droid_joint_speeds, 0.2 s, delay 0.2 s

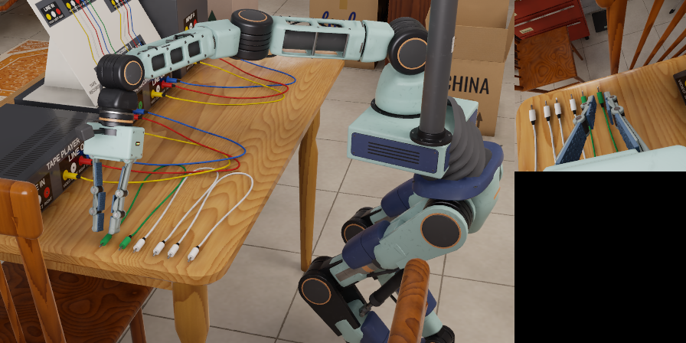R joints -33 82 85 49 -71 69 -22, 367 678 800, -9 41 -91, 98 21 0, 21. Torso joints 213. Base. Camera -494 1634 1571, 43 -77 -47, -88 -48 -1

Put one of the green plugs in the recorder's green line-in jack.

[-0.01, 0.03, -0.03, -0.01, 0.00, -0.04, -0.01, 0.85, 0.000, 0.000, 0.000, 0.00]
